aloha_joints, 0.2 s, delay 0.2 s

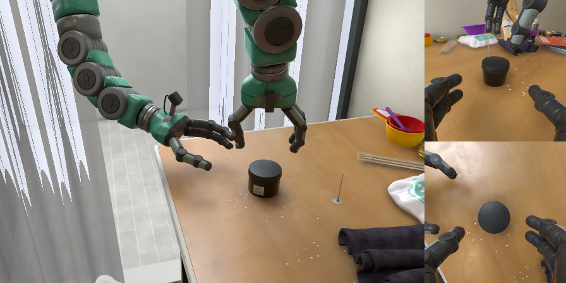R joints 12 16 -8 16 23 20 14, 754 -183 116, 13 16 -98, 92 -39 6, 81, tips 0 -50 145, 12 49 147, -12 49 147. L joints -22 18 28 31 -59 -18 65, 685 -100 61, 68 -69 -25, -71 -71 0, 88, tips 0 54 145, 12 -52 147, -12 -52 147. Camera 443 -774 492, 28 82 -50, 95 -32 0
[-0.390, 0.321, 0.483, 0.543, -1.023, -0.320, 1.133, 0.70, 0.000, 0.054, 0.145, 0.012, -0.052, 0.147, -0.012, -0.052, 0.147, 0.208, 0.288, -0.143, 0.275, 0.400, 0.351, 0.245, 0.64, 0.000, -0.050, 0.145, 0.012, 0.049, 0.147, -0.012, 0.049, 0.147]

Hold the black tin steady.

[-0.432, 0.326, 0.486, 0.528, -1.020, -0.320, 1.172, 0.65, 0.000, 0.047, 0.145, 0.012, -0.047, 0.147, -0.012, -0.047, 0.147, 0.206, 0.290, -0.144, 0.275, 0.400, 0.348, 0.245, 0.65, 0.000, -0.050, 0.145, 0.012, 0.049, 0.147, -0.012, 0.049, 0.147]
